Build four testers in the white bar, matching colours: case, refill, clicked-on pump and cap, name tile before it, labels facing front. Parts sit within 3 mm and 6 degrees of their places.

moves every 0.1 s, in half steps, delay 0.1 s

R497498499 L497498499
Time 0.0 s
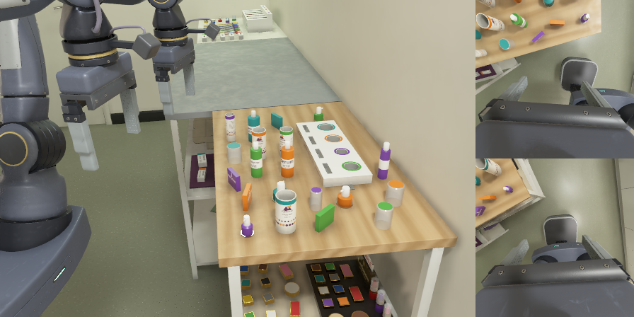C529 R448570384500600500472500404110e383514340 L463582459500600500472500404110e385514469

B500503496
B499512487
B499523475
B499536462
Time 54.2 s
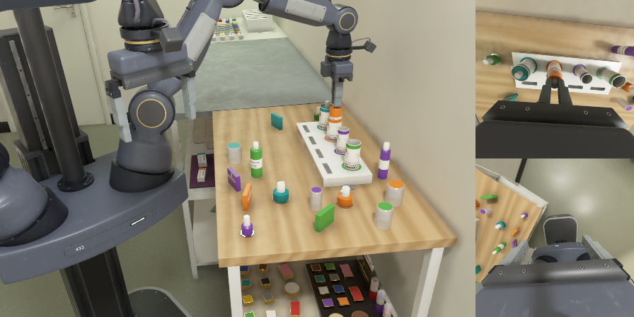C529 R463571400500600500423500436110e385514401 L563613520501600500507500400013e490528504

L496550500
L496542500
L496538500
L496530500
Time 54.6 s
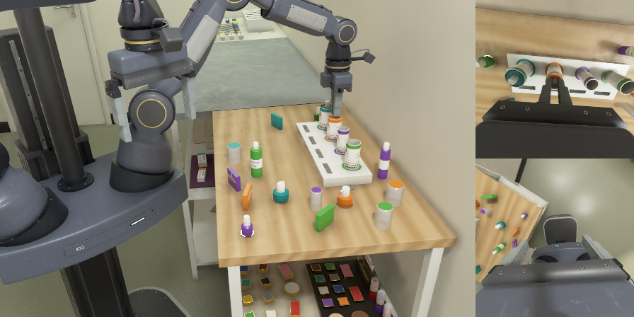C529 R463570400500600500423500436110e385514401 L563620520501600500507500400013e492530504

L496524500
L496514500
L496500500
L496488500
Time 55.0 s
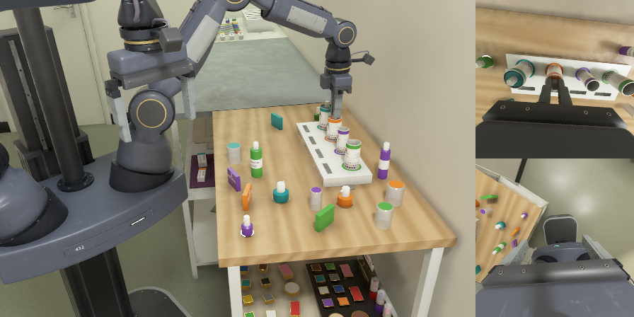C529 R463571400500600500423500436110e385514401 L563620520502600500507500400013e492530504

L496478500
L494480501
hold
L496496500
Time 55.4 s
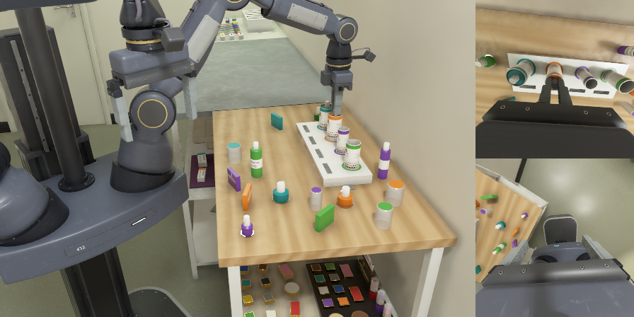C529 R463570401500600500423500436110e385514401 L563618520501600500507500400013e491529504

hold
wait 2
L496506500501504502500
L496516500501506502514
hold
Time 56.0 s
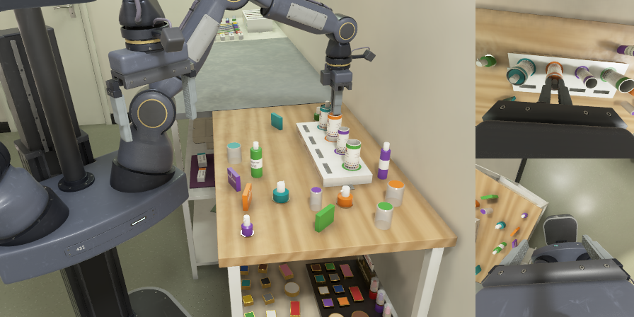C529 R463570401500600500423500436110e384514401 L563618520501600500506500400013e491529504

L496504502498502501500
hold
L497498499
hold
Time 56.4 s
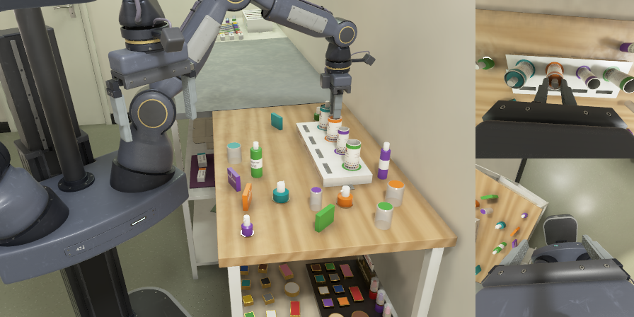C529 R463570401500600500423500436110e384514401 L563620520500600500504500400027e492530504

L497496499
L496484502
L497470499
L500460491500504500500
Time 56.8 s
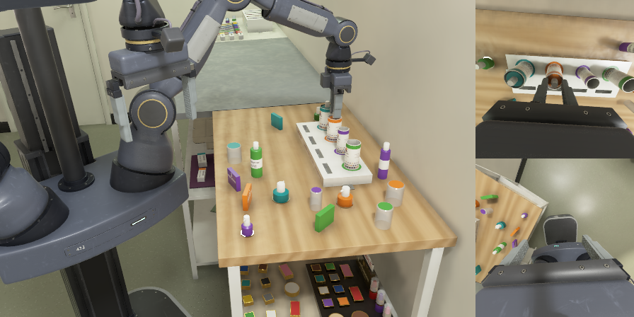C529 R463570401500600500423500436110e385514401 L563619520500600500504500400027e492530504

L507460477500512500503
L521474442500530500500
L533490405500550500500
L539498380500562500500
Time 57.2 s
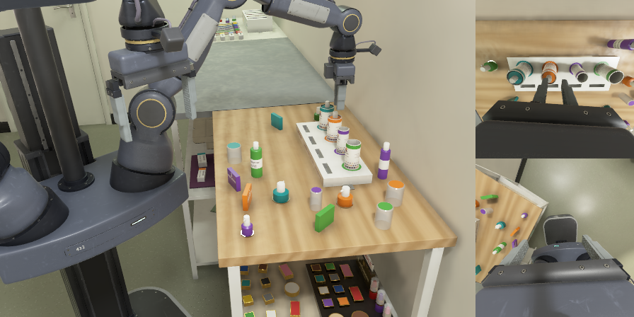C529 R463570401500600500423500436110e385514401 L565612514500600500493500400027e491529503

L542498372500566500500
L542498377500564500500
L537500395499554498500
L522504433499536498500
